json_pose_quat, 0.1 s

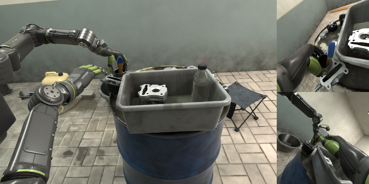R 345 233 209, 17 60 -79, 17 77 62, 14, tips 68 87 86, 29 112 119, 6 120 126, -19 113 120, -42 96 104. L 406 502 129, 15 -11 -98, -72 -70 -3, 54, tips 15 -11 125, 21 -80 126, 3 -79 125, -12 -73 122, -28 -75 109. Camera 571 -315 549, -8 83 -56, 100 5 -8
{"right": {"position": [0.345, 0.233, 0.209], "rotation": [0.051, 0.107, 0.939, 0.323], "gripper": 0.014, "thumb": [0.068, 0.087, 0.086], "index": [0.029, 0.112, 0.119], "middle": [0.006, 0.120, 0.126], "ring": [-0.019, 0.113, 0.120], "little": [-0.042, 0.096, 0.104]}, "left": {"position": [0.406, 0.502, 0.129], "rotation": [0.022, 0.917, -0.388, 0.091], "gripper": 0.054, "thumb": [0.015, -0.011, 0.125], "index": [0.021, -0.080, 0.126], "middle": [0.003, -0.079, 0.125], "ring": [-0.012, -0.073, 0.122], "little": [-0.028, -0.075, 0.109]}}

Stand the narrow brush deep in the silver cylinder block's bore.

{"right": {"thumb": [0.069, 0.088, 0.087], "index": [0.029, 0.111, 0.119]}, "left": {"position": [0.406, 0.502, 0.137], "rotation": [0.020, 0.916, -0.389, 0.093], "gripper": 0.039, "thumb": [0.017, -0.042, 0.118], "index": [0.020, -0.062, 0.123], "middle": [0.005, -0.068, 0.123]}}
